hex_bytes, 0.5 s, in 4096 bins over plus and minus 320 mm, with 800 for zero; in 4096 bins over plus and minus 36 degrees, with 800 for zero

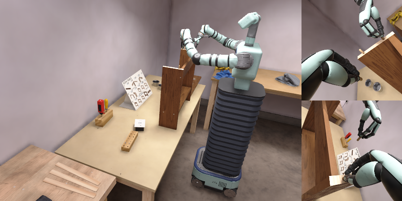R 439 501 2022, -5 100 -5, -91 -7 -40, 0, tips 14 36 104, 18 47 105, 3 42 104. L 311 472 1922, 0 96 27, -1 27 -96, 0, tips 13 -36 104, 18 -43 105, 3 -49 106. Base. Camera 1787, 2 47 88, 100 -4 0

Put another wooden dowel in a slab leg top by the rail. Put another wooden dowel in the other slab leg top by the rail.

800800803800800800CC77FA78E81180385580E7FE85C808800800800800800800FFF800800800800800800800800800800800800
